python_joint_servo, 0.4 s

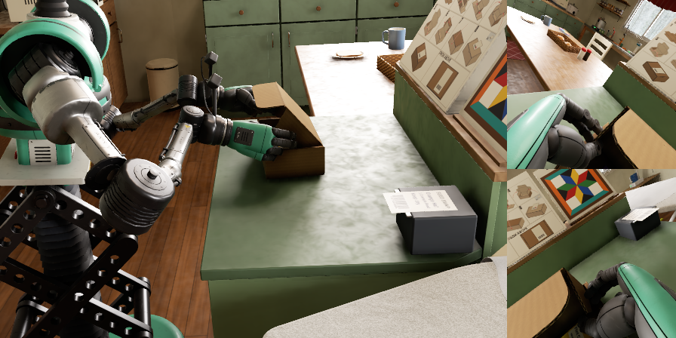R joints 46 51 -71 132 -17 -79 157, 505 -94 93, 73 55 -41, 60 -80 0, 24, tips 15 28 125, 23 67 124, 6 67 126, -10 40 63, -22 39 59. L joints 8 21 -30 129 -27 -63 120, 524 97 97, 74 -54 -40, -59 -81 0, 1, tips 17 -38 124, 26 -56 127, 6 -52 125, -10 -43 56, -22 -41 51. Torso joints 245. Base. Camera 230 -1260 567, 16 90 -42, 98 -19 -5
right.servo_j([0.804, 0.889, -1.235, 2.298, -0.305, -1.375, 2.748])
right.gripper.move(0.024)
right.move_thumb(0.015, 0.028, 0.125)
right.move_index(0.023, 0.067, 0.124)
right.move_middle(0.006, 0.067, 0.126)
right.move_ring(-0.010, 0.040, 0.063)
right.move_little(-0.022, 0.039, 0.059)
left.servo_j([0.143, 0.364, -0.516, 2.246, -0.470, -1.101, 2.086])
left.gripper.move(0.001)
left.move_thumb(0.017, -0.038, 0.124)
left.move_index(0.026, -0.056, 0.127)
left.move_middle(0.006, -0.052, 0.125)
left.move_ring(-0.010, -0.043, 0.056)
left.move_little(-0.022, -0.041, 0.051)
torso.move(0.245)
base.move(0.000, 0.000, 0.000)

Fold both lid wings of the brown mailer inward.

right.servo_j([0.765, 1.132, -1.222, 2.457, -0.302, -1.325, 2.832])
right.gripper.move(0.025)
right.move_thumb(0.015, 0.025, 0.125)
right.move_index(0.023, 0.066, 0.125)
right.move_middle(0.006, 0.068, 0.126)
right.move_ring(-0.010, 0.040, 0.066)
right.move_little(-0.021, 0.039, 0.059)
left.servo_j([0.146, 0.370, -0.516, 2.240, -0.449, -1.094, 2.078])
left.gripper.move(0.000)
left.move_thumb(0.018, -0.051, 0.120)
left.move_index(0.023, -0.046, 0.124)
left.move_middle(0.006, -0.048, 0.124)
left.move_ring(-0.010, -0.042, 0.056)
left.move_little(-0.021, -0.041, 0.052)
